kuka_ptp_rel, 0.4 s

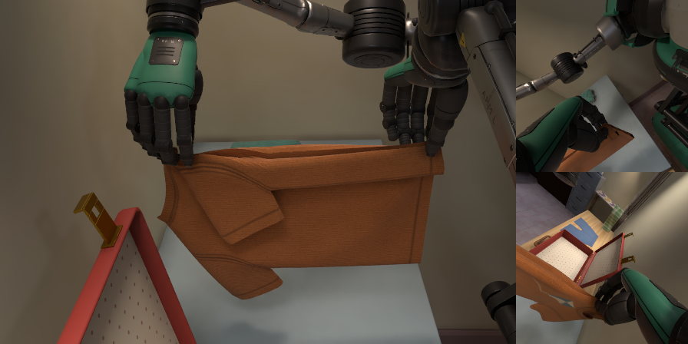R joints 92 13 -50 55 88 -90 -45, 605 -21 318, 4 0 -100, 11 99 1, 0, tips 17 43 122, 22 58 126, 4 58 125, -13 51 122, -27 54 109. L joints 89 39 -57 125 106 -79 -6, 314 -6 318, -1 -1 -100, 6 100 -1, 0, tips 16 -45 122, 20 -60 125, 4 -59 125, -12 -54 122, -27 -56 109. Torso joints 242. Base. Camera 499 539 630, 3 -85 -53, -100 0 -5

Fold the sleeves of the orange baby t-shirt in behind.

R: PTP_REL {A1 0.56, A2 -2.29, A3 -0.30, A4 -2.08, A5 -0.46, A6 0.57, A7 -0.28}
L: PTP_REL {A1 -1.07, A2 2.78, A3 1.47, A4 1.02, A5 1.46, A6 -0.59, A7 -1.67}
